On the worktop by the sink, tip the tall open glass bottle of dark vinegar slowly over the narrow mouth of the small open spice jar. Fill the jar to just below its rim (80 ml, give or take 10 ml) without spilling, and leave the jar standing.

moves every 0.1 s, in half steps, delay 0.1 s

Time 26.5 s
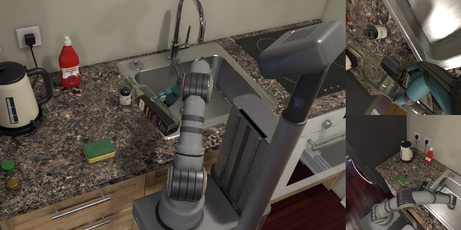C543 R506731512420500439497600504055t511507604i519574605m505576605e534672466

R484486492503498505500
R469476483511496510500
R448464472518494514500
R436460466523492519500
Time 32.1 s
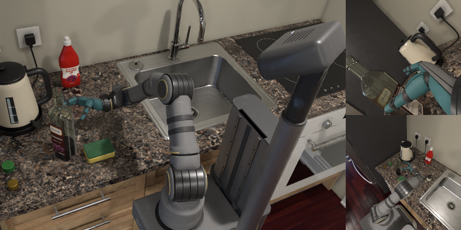C543 R439723487453496412412506547081t513489603i518589604m504590605e519676467

R530438556510500506500
R523446544510500506500
R513460530
hold
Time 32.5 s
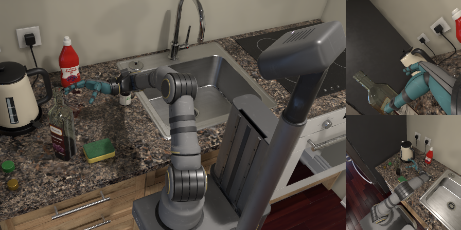C543 R445713496453500412412501547081t513489603i518589604m504590605e522675467

R501490504
hold
hold
hold
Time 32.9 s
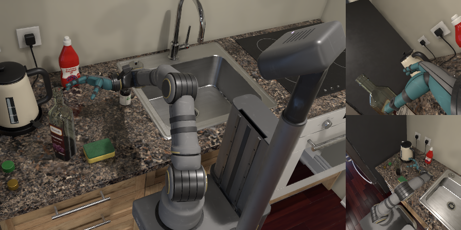C543 R445711498453500412412500547081t513489603i518589604m504590605e522675467

hold
hold
hold
hold
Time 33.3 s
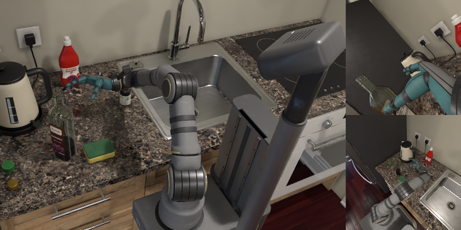C543 R445711498453500412412500547081t513489603i518589604m504590605e522674467

hold
hold
hold
hold
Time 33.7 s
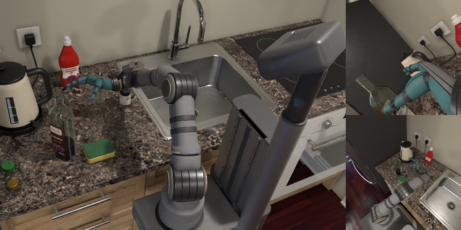C543 R445711498453500412412500547081t513489603i518589604m504590605e522674467

hold
hold
hold
hold
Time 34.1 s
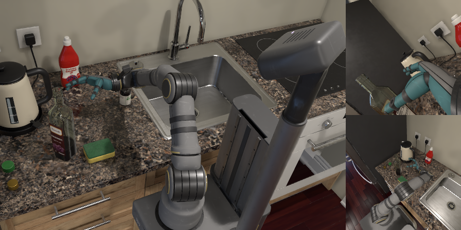C543 R445711498453500412412500547081t513489603i518589604m504590605e522674467

done
